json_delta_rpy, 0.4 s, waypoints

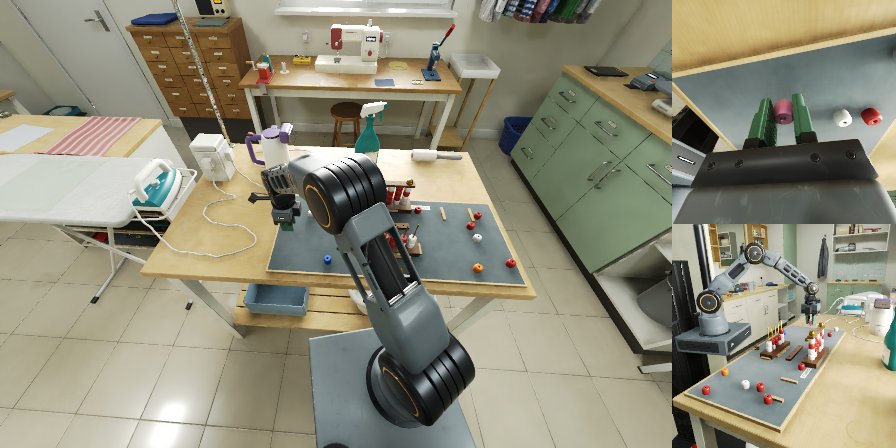R 533 228 63, 1 0 -100, 98 -22 0, 22. Base. Camera 15 155 672, 63 -10 -77, -16 -99 0

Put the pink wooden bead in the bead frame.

{"arm": {"position": {"x": -50.3, "y": -139.5, "z": 74.7}, "rotation": {"roll": -0.1, "pitch": 0.2, "yaw": -0.1}, "grip": 0.00}, "base": {"forward": 0.1, "left": 0.0, "turn_left": 0.0}}
